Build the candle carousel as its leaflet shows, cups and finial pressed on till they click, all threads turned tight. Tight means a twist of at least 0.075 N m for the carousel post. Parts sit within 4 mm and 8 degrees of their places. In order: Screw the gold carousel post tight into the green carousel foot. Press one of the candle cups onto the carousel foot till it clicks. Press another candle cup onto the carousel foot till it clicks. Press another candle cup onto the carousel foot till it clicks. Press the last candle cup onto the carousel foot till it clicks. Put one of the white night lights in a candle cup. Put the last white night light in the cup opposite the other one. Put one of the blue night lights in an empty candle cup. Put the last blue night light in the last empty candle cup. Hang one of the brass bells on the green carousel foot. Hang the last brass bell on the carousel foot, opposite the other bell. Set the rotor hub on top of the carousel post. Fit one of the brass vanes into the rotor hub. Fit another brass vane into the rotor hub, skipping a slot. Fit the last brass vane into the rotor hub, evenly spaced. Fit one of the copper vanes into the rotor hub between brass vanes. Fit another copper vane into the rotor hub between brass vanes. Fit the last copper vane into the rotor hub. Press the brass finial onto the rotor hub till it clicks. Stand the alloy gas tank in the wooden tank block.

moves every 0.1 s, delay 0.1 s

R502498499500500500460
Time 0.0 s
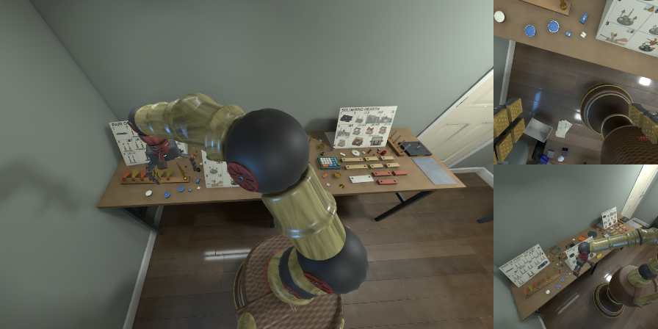C552 R429644347500600500593500536132e508542286

R500501503500499500460
R496505510500498500460
R491513520500495500500
R485520530500493500460
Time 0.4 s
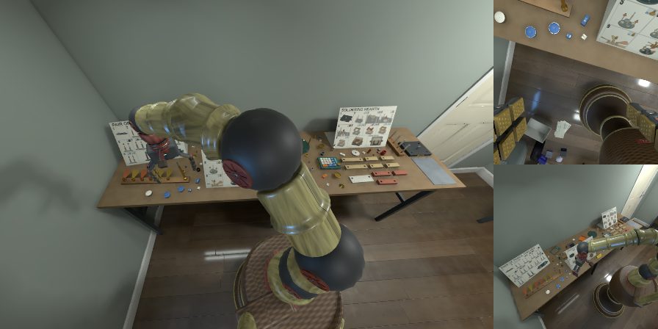C552 R427645351500600500592500538125e506543288

R482525537500492500460
R480526540500491501460
R481526540501490501460
R480525540501490501460
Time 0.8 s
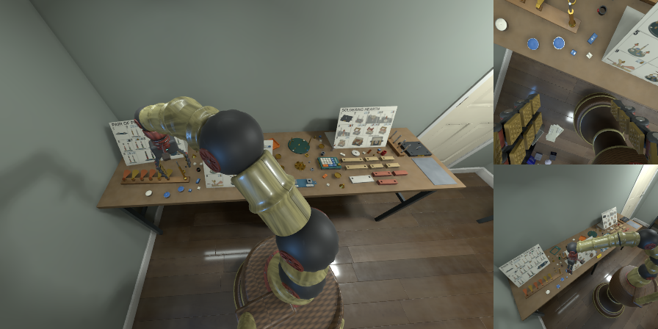C552 R419656366500600499587500549090e496551300

R480525540501491501460
R480526541501491501500
R481526539501491501500
R483525535501491501500
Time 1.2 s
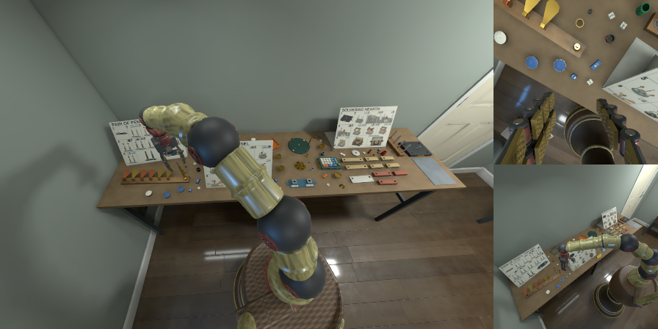C552 R410668383501600499579500561053e485564313

R487521527502493501500
R493519516502495501500
R497514507501496501500
R500510502
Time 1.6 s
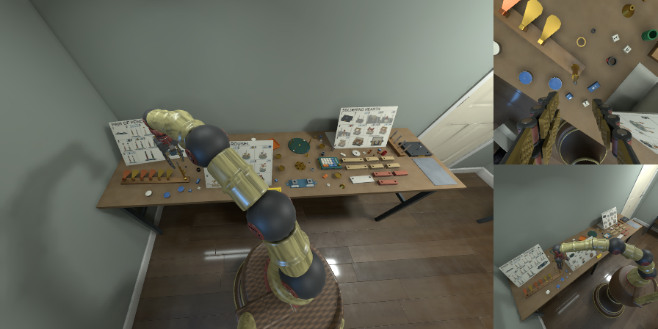C552 R406678393501600499573500568045e478576321

R501506500501499501500
R501505500
R501502499
hold
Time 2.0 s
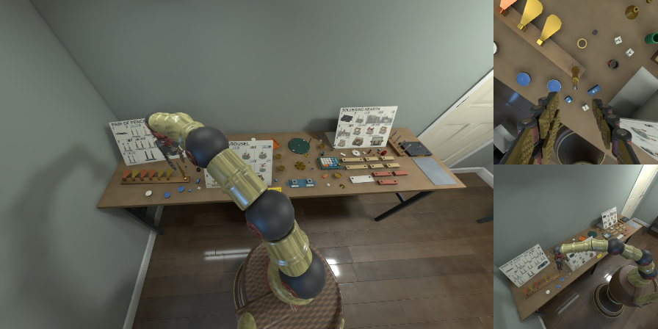C552 R405681393500600500572500569045e477579323

hold
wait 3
R503496499
hold
hold
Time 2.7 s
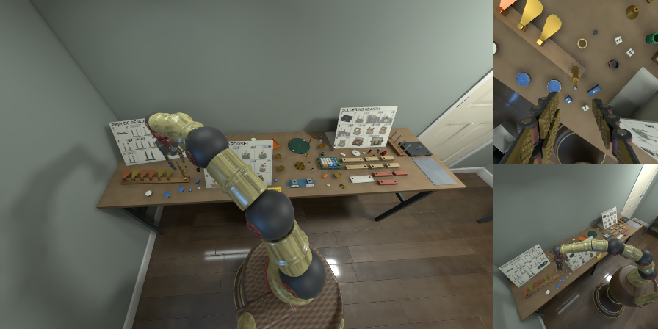C552 R405681393500600500572500569045e477578323

hold
hold
R497504504500500500496
R492511509
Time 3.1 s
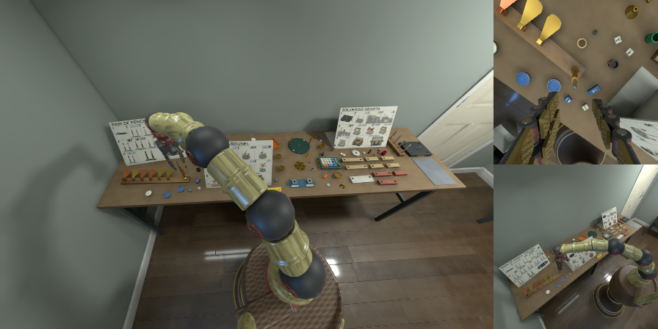C552 R405681393500600500572500569045e477578323

R489521513
R488528513
R493533508
R499533502
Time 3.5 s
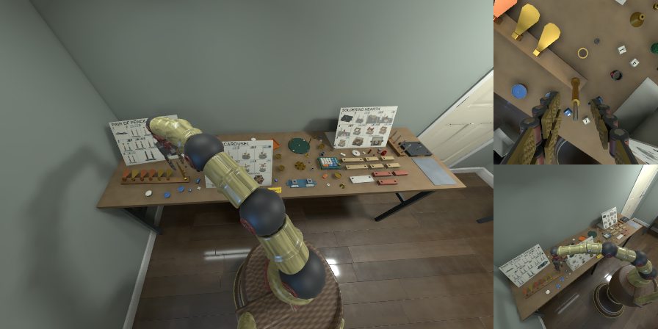C552 R400691399501600499572500569041e473588327

R502528498
R503521498
R502512499
R501507500
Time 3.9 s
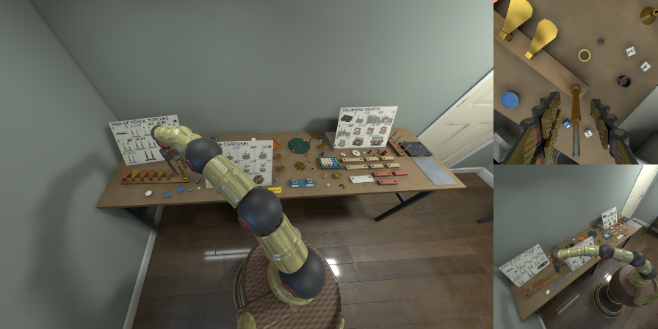C552 R400703399500600500572500569041e470595329

R501502499
hold
hold
hold
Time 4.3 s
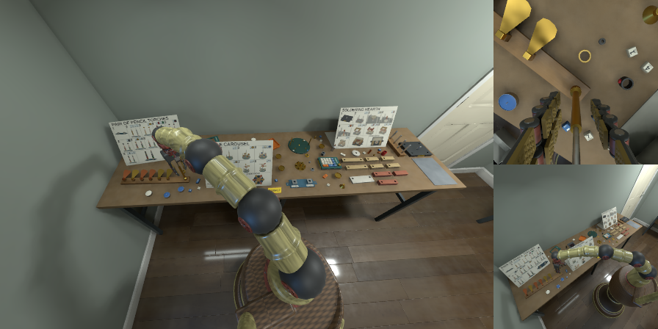C552 R400704399500600500572500569041e470596330

R502498499500499500460
R502498500500499500460
R501498500500500500460
R501498499
hold
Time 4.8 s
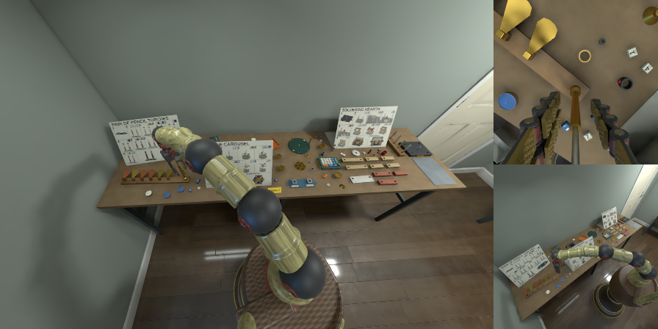C552 R400704399500600500572500570041e470596330

R502498499500500501460
hold
R502498499500500500500
hold
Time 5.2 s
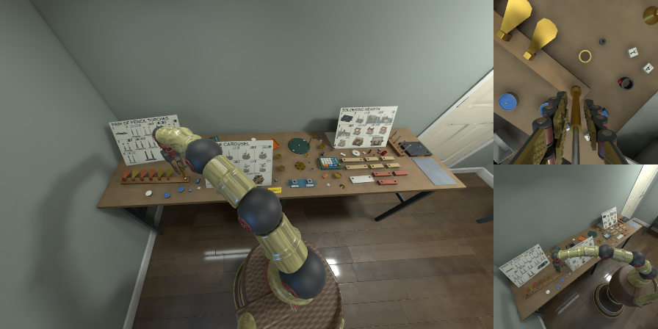C552 R400704399500600500572500569018e470596330

hold
hold
hold
hold
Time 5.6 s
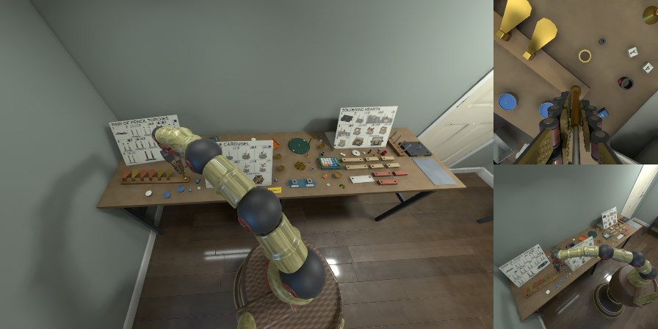C552 R400704399500600500572500569011e470596330

R502496499
R502494499
R501490499
R501487499
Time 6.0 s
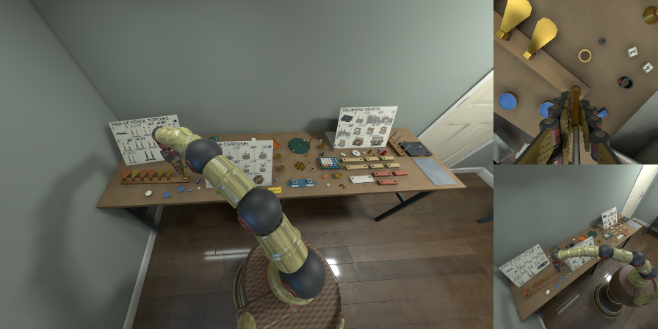C552 R400704399500600500572500569010e470595329

R501486499
R502487500
R502490500
hold
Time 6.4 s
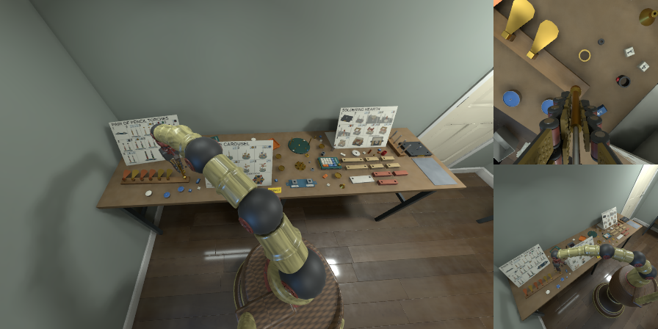C552 R400700399500600500572500569010e471593329

R501497499
hold
R501498499
R501502499
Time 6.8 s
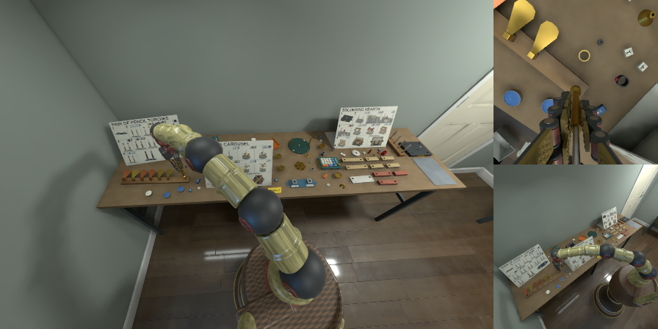C552 R400699399500600500572500569010e471593329

R501506499
R501508499
R501507499
R502505499
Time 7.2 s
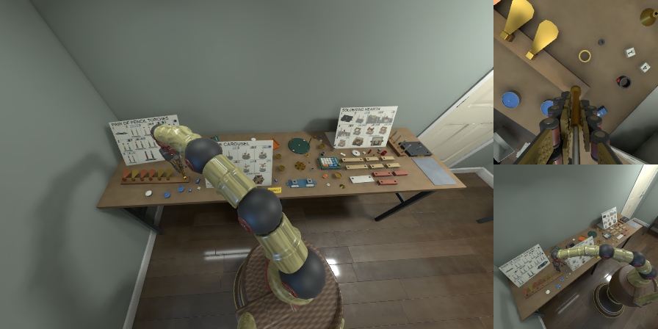C552 R400702399500600500572500569010e470595329

R502502499
R502497499500500501500
R503494500499500502500
R503490500
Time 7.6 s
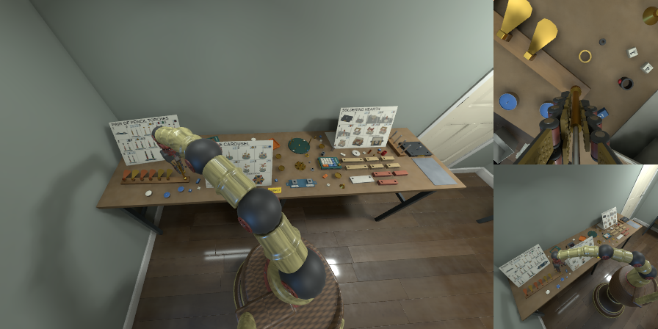C552 R400704399500600500572500569010e470595329

R502489500
R502487499
R502488499
R501491500
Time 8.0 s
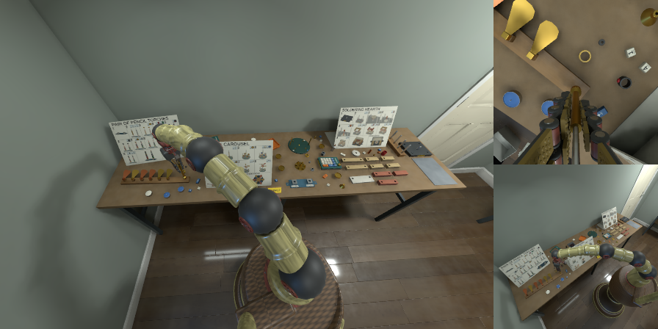C552 R400701399499600499572502569010e471594329

hold
hold
R502497499
R502496499
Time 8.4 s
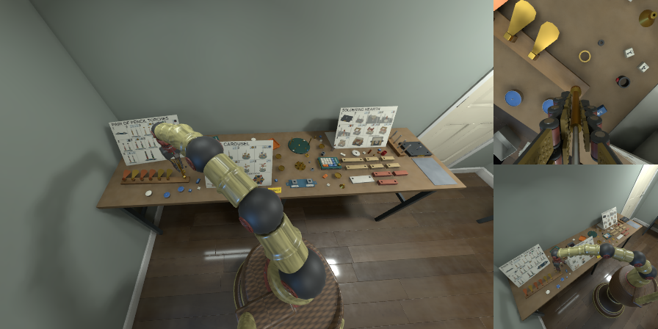C552 R400699399499600499572502569010e472593329

R502491499
R502485499
R501475499
R502469499
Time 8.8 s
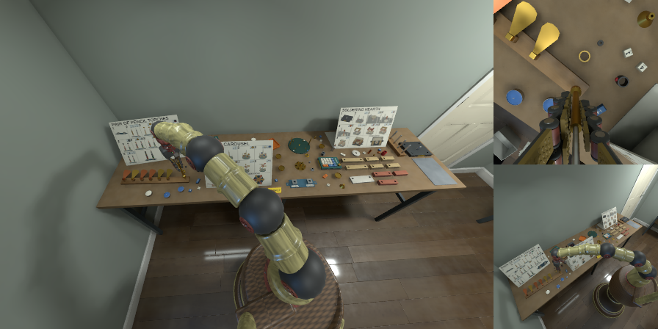C552 R400697399498600499572502569010e472591329

R502468499500500499500
R502472499
R501480499501500499500
R501486500
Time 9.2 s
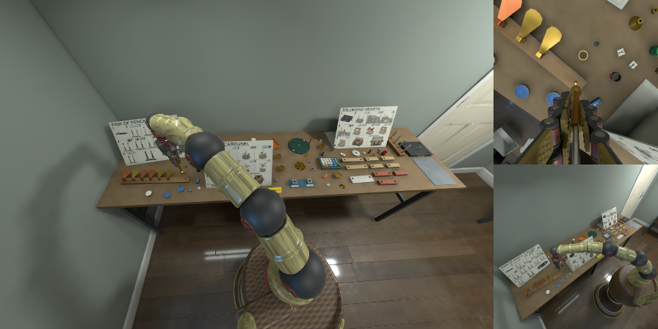C552 R400685399499600499572501569010e473587328

R502493499
hold
hold
R501497499
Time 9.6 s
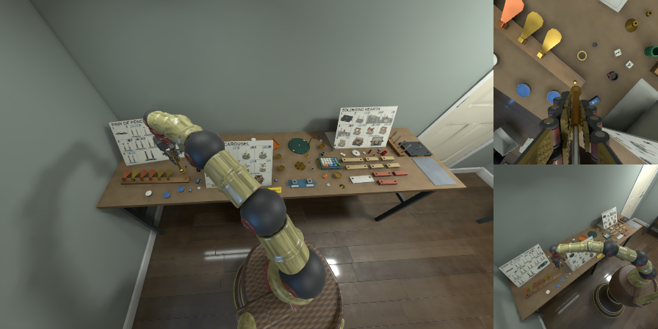C552 R400682399500600500572500569010e473586327

hold
B503499500
B508496500
B515493500
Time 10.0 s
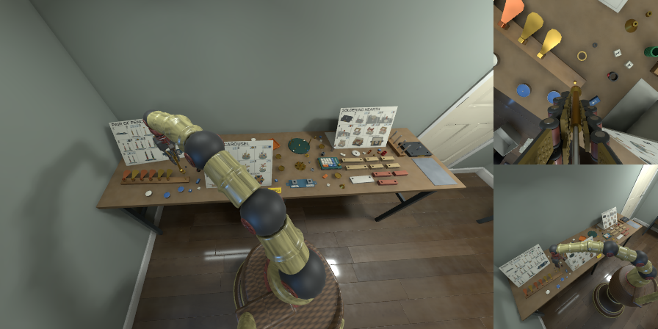C552 R400682400500600500572500569010e473586327

B520491500
B525489500
B529487500
B532485500
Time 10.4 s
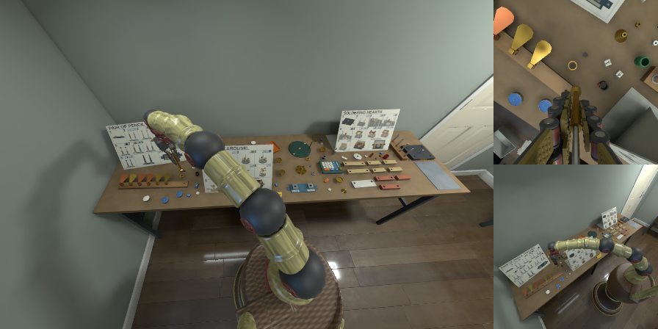C552 R400682400500600500572500569010e473586326

B534485500
B534485500
B533485500
B532485499
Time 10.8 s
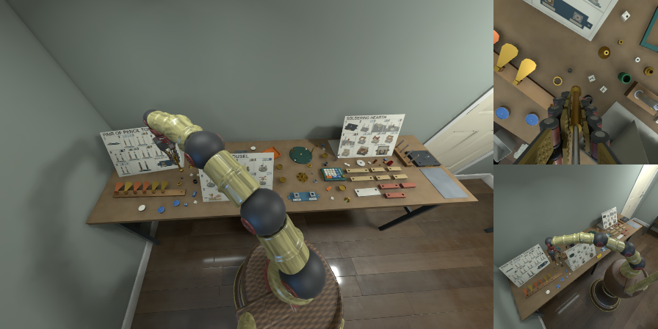C552 R400682399500600500572500569010e473586325

B529487499
B524489500
B519491500
B514494500
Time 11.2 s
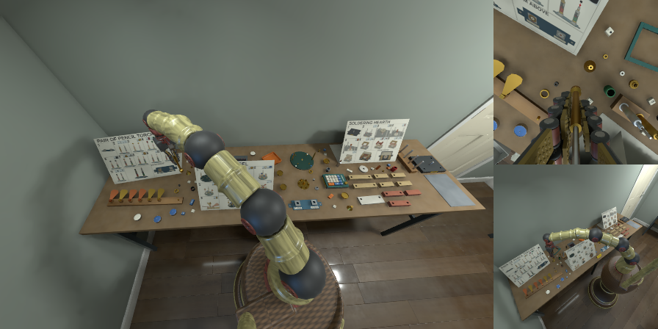C552 R400682398500600500572500569010e473585325

B508497500
hold
hold
hold
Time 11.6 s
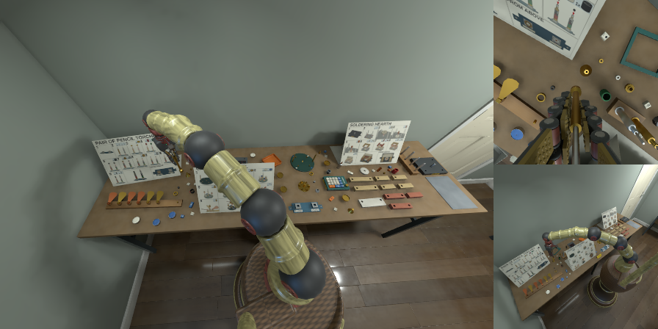C552 R400682398500600500572500569010e473585326

hold
hold
hold
hold
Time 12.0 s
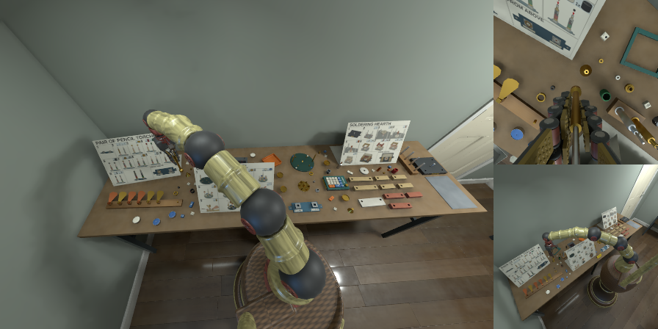C552 R400682399500600500572500569010e473586327

hold
R511497500
R521497503500501500500
R537495506
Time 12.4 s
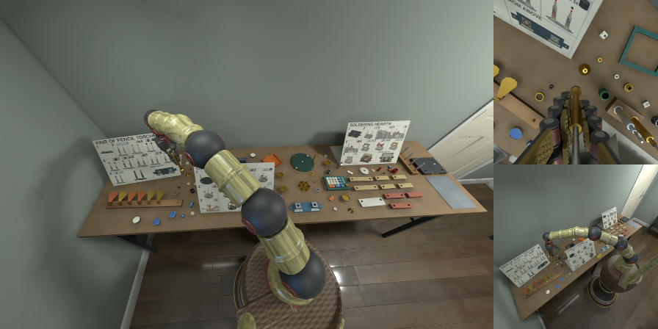C552 R403682399500600500572500569010e474585327

R549494508500502500500
R558494510500502500500
R562494511500502500500
R564494512500502500500
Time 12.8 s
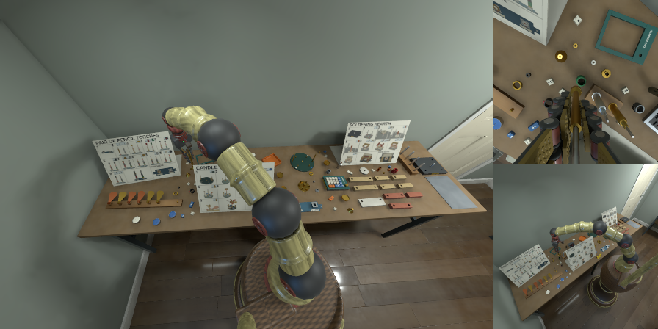C552 R423681403499600500574500567010e484576327

R565495511499502499500
R565494511499502499500
R564495511500502499500
R564494512500502499500
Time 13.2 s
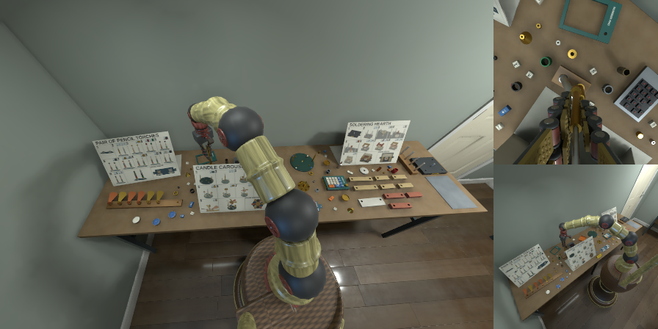C552 R449680408499600500576501565010e498567327

R565494511500502499500
R565494512500503499500
R565495511
R564495512500502499500
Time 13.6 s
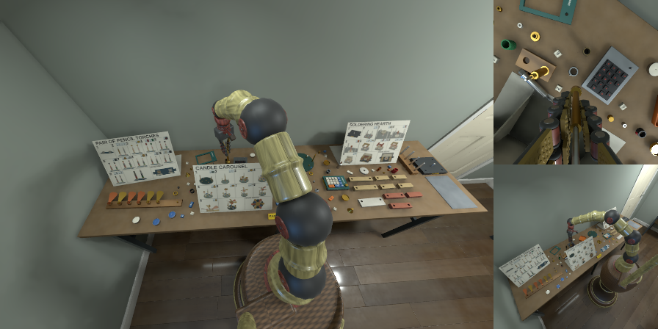C552 R475678413499600500578501562010e511562326

R564495512500502499500
R564494512500503499500
R565495511
R565495511500502500500
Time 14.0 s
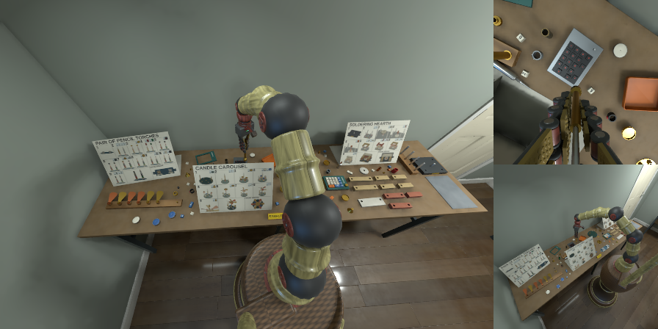C552 R501677418499600500580501560010e522560327

R564495512500502500500
R564494512501503499500
R563494512
R563495511500502499500
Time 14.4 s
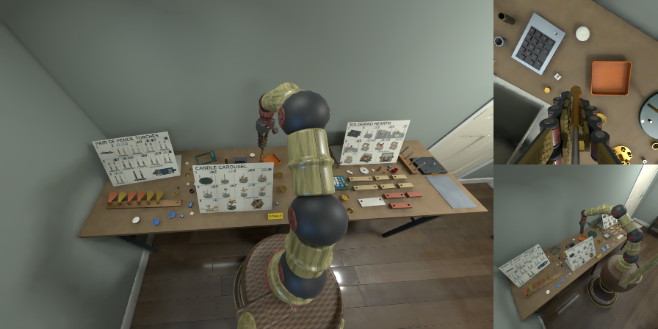C552 R528676423499600500582501557010e533559329

R563495511500502499500
R563496512500503499500
R563495511
R563495511500502499500
